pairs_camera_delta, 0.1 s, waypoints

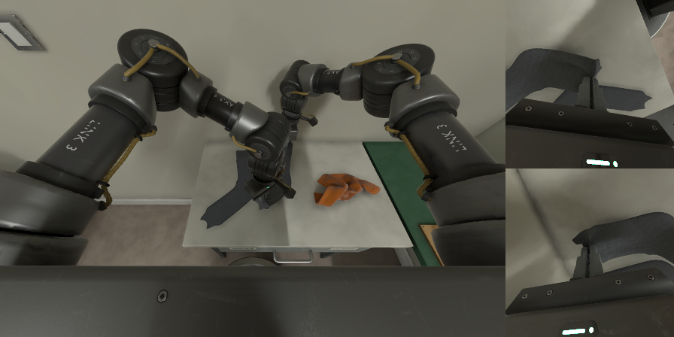R 140 -110 732, 0 57 82, 0 82 -57, 3. L 34 97 587, 0 57 82, -80 50 -35, 3. Base. Head 0 55. Camera 1421, 0 -57 -82

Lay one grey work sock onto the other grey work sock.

R: position x=+0 y=+1 z=-1 rotation rx=+0.0 ry=+0.4 rz=+0.2 grip=-3 | L: position x=+0 y=+1 z=-1 rotation rx=-0.3 ry=-0.2 rz=-0.5 grip=-3 | base forward=+0 left=+0 turn_left=+0.0
